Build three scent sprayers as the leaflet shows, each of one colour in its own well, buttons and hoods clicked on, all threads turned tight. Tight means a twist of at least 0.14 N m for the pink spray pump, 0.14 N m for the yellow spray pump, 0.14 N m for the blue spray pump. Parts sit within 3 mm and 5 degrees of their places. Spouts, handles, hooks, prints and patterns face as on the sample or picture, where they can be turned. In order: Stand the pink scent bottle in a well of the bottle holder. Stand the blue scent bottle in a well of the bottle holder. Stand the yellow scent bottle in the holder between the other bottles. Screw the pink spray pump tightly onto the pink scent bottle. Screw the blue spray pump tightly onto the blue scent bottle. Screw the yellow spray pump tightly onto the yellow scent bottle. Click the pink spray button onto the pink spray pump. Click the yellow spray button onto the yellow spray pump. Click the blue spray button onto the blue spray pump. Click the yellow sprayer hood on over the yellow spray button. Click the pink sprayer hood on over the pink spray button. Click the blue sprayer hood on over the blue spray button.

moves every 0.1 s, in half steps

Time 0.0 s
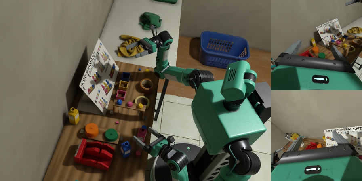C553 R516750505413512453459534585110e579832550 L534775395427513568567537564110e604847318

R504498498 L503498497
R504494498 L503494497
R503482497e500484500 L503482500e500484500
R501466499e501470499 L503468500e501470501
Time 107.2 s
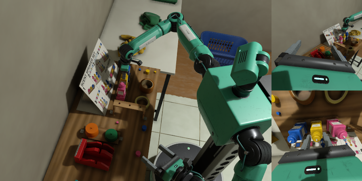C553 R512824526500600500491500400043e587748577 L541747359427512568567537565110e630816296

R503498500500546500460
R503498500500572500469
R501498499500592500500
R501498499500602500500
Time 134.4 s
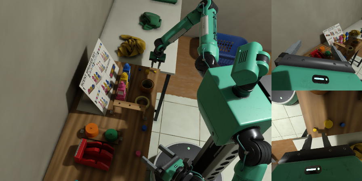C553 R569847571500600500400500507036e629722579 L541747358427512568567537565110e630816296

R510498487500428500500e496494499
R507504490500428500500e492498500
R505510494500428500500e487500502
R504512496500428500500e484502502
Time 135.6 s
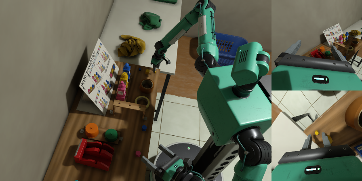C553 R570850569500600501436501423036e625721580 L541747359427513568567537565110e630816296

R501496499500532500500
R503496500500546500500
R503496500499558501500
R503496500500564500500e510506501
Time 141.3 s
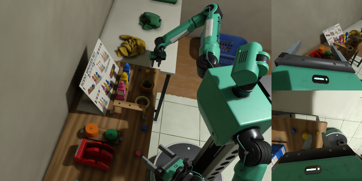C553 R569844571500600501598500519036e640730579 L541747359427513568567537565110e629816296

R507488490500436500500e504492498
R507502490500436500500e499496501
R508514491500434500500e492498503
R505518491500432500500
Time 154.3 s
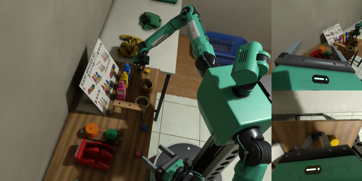C553 R542858573500600501600500499028e607737581 L541747359427513568567537565110e630816296

hold
hold
R501494499
R501480499
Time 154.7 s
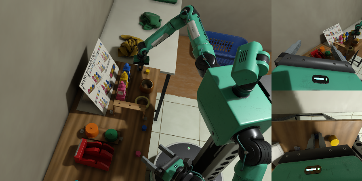C553 R542858573500600501600500499014e607737581 L541747359427513568567537565110e630816296

R501464499
R500446497501488501500
R498434493501474501500
R494442492500456500500
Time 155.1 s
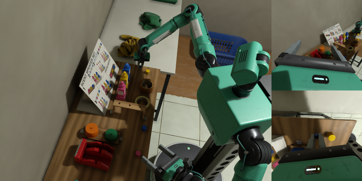C553 R541848572500600501600500508014e612734582 L541747359427512568567537565110e630816296

R491456489499438499500e516500501
R491466489500430500500
R491468489500428500500
R493470487500428500500
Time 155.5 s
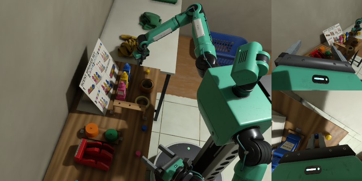C553 R539840570500600501584500555014e615733582 L541747359427513568567537565110e630816296

R491470489500428500500
R491470489500428500500
R490470488500428500500e504508501
R488472486500428500500e501510501
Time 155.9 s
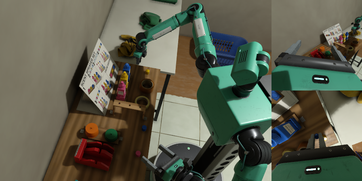C553 R536834567500600501544499590014e616733582 L541747358427513568567537565110e630816296

R488472486499430501500
R491472486500428500500
R491472486501428501500
R488472486501428501500
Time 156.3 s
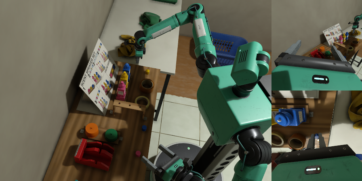C553 R533828565500600501492499600014e616733582 L541747359427512568567537565110e630816296

R488472486500428500500
R488472483500428500500
R488474483500428500500e492512500
R487474485500430500500
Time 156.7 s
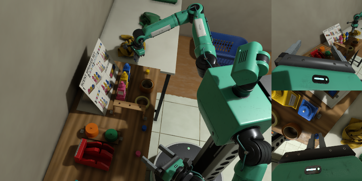C553 R530823562500600501442499581014e614734582 L541747359427512568567537565110e630816296

R487472485500428500500
R488474483500428500500
R488474483500428500500
R487474485500428500500
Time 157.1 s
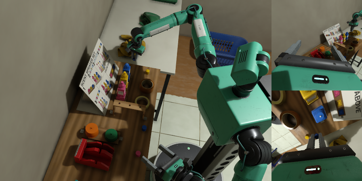C553 R527818558500600501408500540014e613734582 L541747359427512568567537565110e630816296

R487474485500428500500
R485474483500428500500
R485476483500428500500e486514500
R485476483500428500500
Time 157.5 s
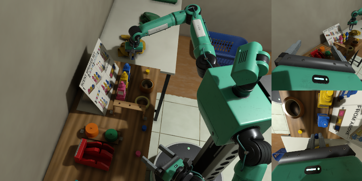C553 R523813555500600500401500487014e610736582 L541747359427513568567537565110e630816296

R485476483500428500500
R487478482500428500500
R485480481501428501500
R484482479501430501500
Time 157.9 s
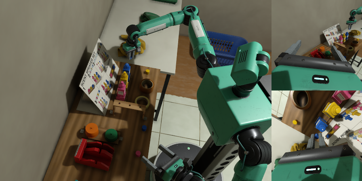C553 R520808552500600500422500438014e606737581 L541747359427513568567537565110e630816296

R482486478500430500500
R484498482500430500500
R488510486500434500500
R495514490500450500500
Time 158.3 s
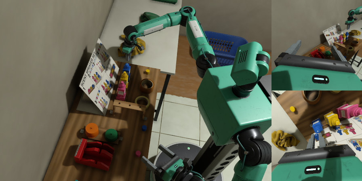C553 R516808548500600500462500407014e602739581 L541747359427513568567537565110e630816296

R500510494500466500500
R501506499501482501500
hold
R504498498500500500500
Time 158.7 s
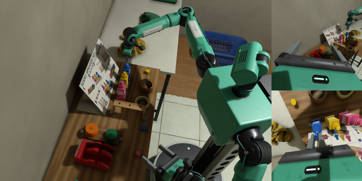C553 R515810547500600501478501402014e601739580 L541747359427512568567537565110e630816296

hold
R501500499
R501512499
R503528500500502500500
R503534500
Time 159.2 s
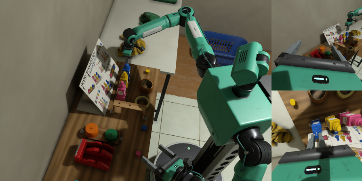C553 R515814548500600500477500403014e600739580 L541747359427513568567537565110e630816296

R501536499
R503532497
R504528498
R503526500
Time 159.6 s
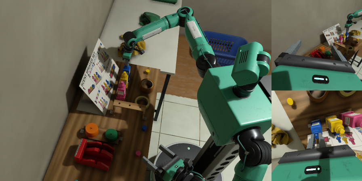C553 R515819547499600501477501403014e599739580 L542747358427512568567537565110e630816296

hold
R503518500
R503512500
R503506500
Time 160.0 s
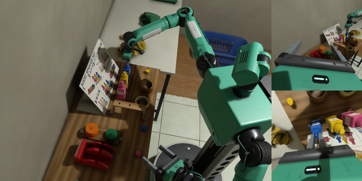C553 R515818547499600501477501403014e599740580 L542747358427512568567537565110e630816297

R503502500
hold
hold
hold
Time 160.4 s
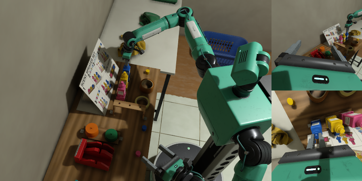C553 R515818548500600501477500403014e599740580 L541747358427512568567537565110e630816296

R504502498500500500536
hold
hold
hold
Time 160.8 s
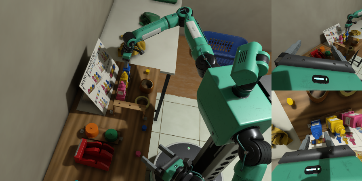C553 R515819548500600500477500403050e599740580 L541747359427513568567537565110e630816296

hold
hold
R503486500
R503468500
R514456502501502501500e520500505
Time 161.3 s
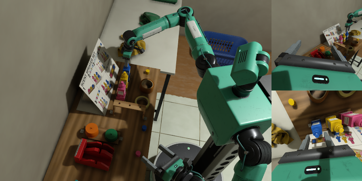C553 R516815548500600500477500403050e600739580 L541747359427513568567537565110e630816296

R534456508503504506500
R561474517506508511500
R584500524508510515500
R596522527508512515500
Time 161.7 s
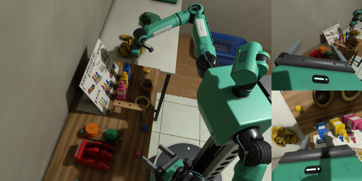C553 R530812552491599505471502404050e615734582 L541747359427512568567537565110e630816296

R594534526506512517500e597462493
R588544526506512517500e590468489
R584552527508512518500e577472485
R579562527508514518500e568478487
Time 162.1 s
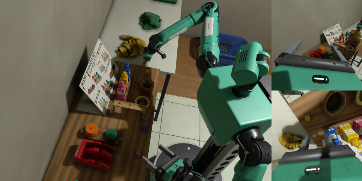C553 R548823558479597512462503408050e635726580 L541747358427512568567537565110e629816296

R569568526506514517500e548494490
R556578525505512518500e532512495
R539586523505510518500e520532502
R522578518505510515500e506548505
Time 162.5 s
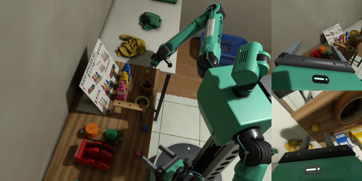C553 R559841563468593518453501412050e643728579 L541747358427512568567537565110e630816296

R506558511503508511500e495546506
R499534504503504506500e492528506
R499512501
hold
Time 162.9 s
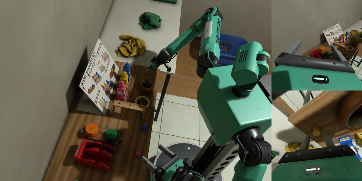C553 R559848564465591520451501413050e642735580 L541747359427513568567537565110e630816296

hold
hold
hold
R499510501
R495524506
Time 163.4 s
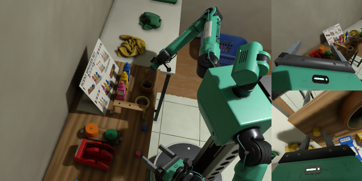C553 R558849565465591520451501413050e641735580 L541747358427512568567537565110e630816296

R487534507
R487538507
R489532506499500501500e479524505
R492522506
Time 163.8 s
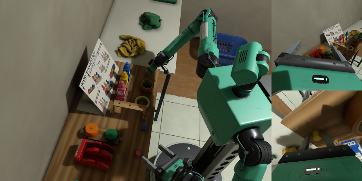C553 R555857567464591520451500413050e635740581 L541747359427513568567537565110e630816296

R499510501
R501502499
R501498499
hold
R503498500500500500460
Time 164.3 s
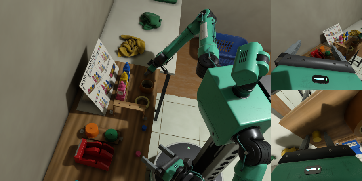C553 R555858567464591520451500413050e634741581 L541747358427512568567537565110e629816296

R503498500500500500460
R501498499500500500460
R501498499501500501471
R501496499
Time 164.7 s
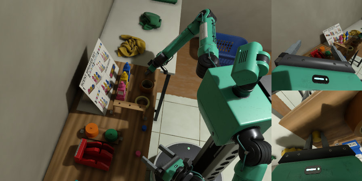C553 R555858567464591520451500413028e634741581 L541747359427512568567537565110e629816296

R504482498500500500500
R503464497
R497442492
R490426482500498500500
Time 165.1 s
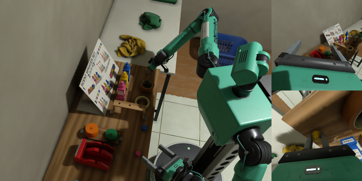C553 R555851566464591520451500413028e637737581 L541747359427512568567537565110e629816296

R478420468e513478495
R466422454500496500500e501492499
R457426446e484502502
R455432443501496501500
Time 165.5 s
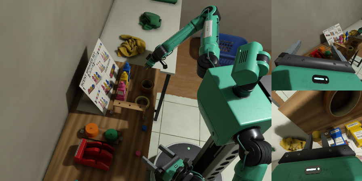C553 R548834557464591519453500412028e638734580 L541747358427512568567537565110e630816296

R452436438501496501500
R452438438500496500500
R450440436500496500500
R450444436500496500500e437526506
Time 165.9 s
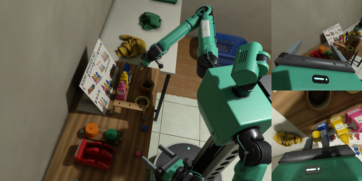C553 R536821544464591518455500411028e628736582 L541747358427512568567537565110e629816296

R450446434500496500500
R447448434
R447454436500496500500
R452464441
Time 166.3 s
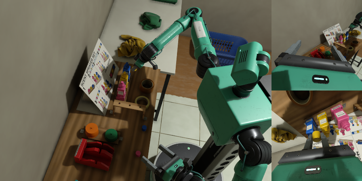C553 R524810530464592517458500409028e611741582 L541747358427513568567537565110e630816296

R465480456500498503500
R477496472
R490502488
hold
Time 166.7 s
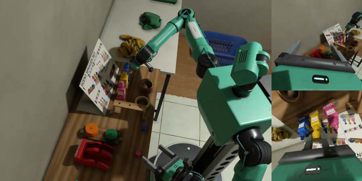C553 R518809523463591517458500409028e601742581 L541747358427512568567537565110e630816296

R503498500
hold
R500498500
R486500506
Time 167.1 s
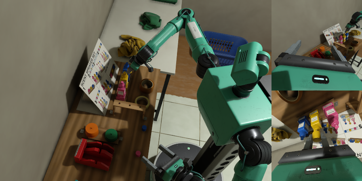C553 R518809524462591517458500409028e601742581 L541747358427512568567537565110e630816296

R475504512
R468514514
R469524512
R485532508
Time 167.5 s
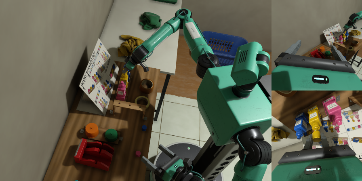C553 R511813527463591517458500409028e598743580 L541747358427513568567537565110e630816296

R499534501
R503530500500500500500
R501524499
R501514499
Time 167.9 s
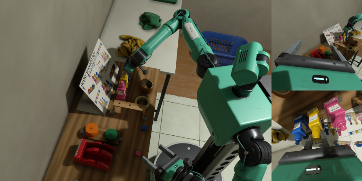C553 R511819527462591517458500409028e596743579 L541747358427512568567537565110e630816296

hold
hold
R503502500499500499510
R503496500
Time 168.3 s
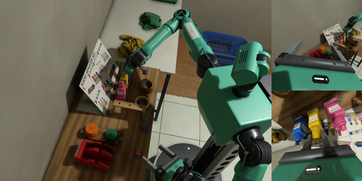C553 R511819527463591517458500409038e596743579 L541747358427512568567537565110e630816296

R503482500500500500500
R501466499
R500460500
R499464501
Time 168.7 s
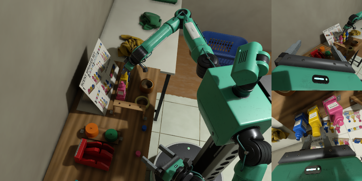C553 R510813527463591517458500409038e597743580 L541747358427512568567537565110e630816296

R499478501501500501500
hold
hold
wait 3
R501496499500500500462
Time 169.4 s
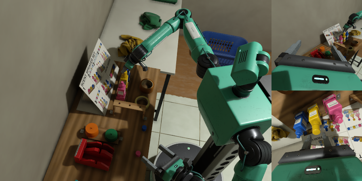C553 R510811527462591517458500409038e597743580 L541747358427512568567537565110e630816296

hold
hold
R504498498
hold
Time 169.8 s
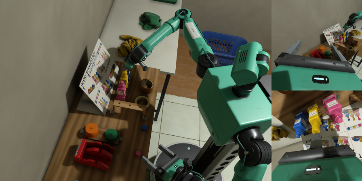C553 R510811527462591517458500409000e597743580 L541747358427512568567537565110e630816296

hold
R501506499
R500520500
R499528501
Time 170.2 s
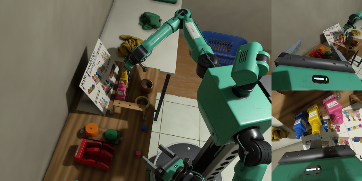C553 R510813527462591517458500409000e597743580 L541747358427512568567537565110e630816296

R499534501
R499540501
hold
R500532503
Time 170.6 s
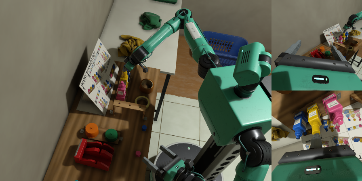C553 R510813527460590518458500409000e596743580 L542747358427512568566537565110e630816297

R500518503
R501502501
R501484501
R503474500
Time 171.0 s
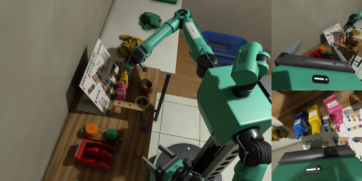C553 R510812527463591518458501409000e597743580 L541747358427513568567537565110e630816296

hold
hold
R503496500
hold
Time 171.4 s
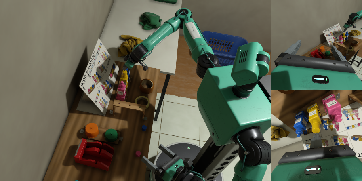C553 R510810527462591517458500409000e597743580 L542747358427512568567537565110e630816296

R500492492497504500540
R499480480493510502540
R499478455486518503540
R496486422479526502529
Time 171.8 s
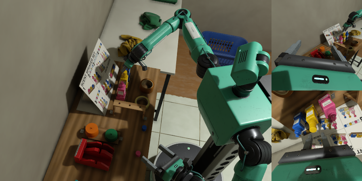C553 R509807523463592515452495413040e595743579 L541747359427512568567537565110e630816296

R497500401476532502500
R500510392475536501500
R505516392475536501500e420512468 Le500502500
R510520394475536501500
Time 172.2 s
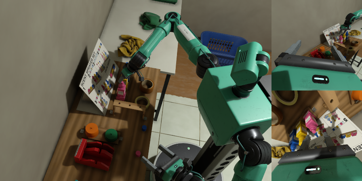C553 R509809500465593507431480430050e579746574 L541747358427513568567537565110e630816296

R514522395475538501500
R518526396473538499500
R521526396472538498500
R523528397473536497500
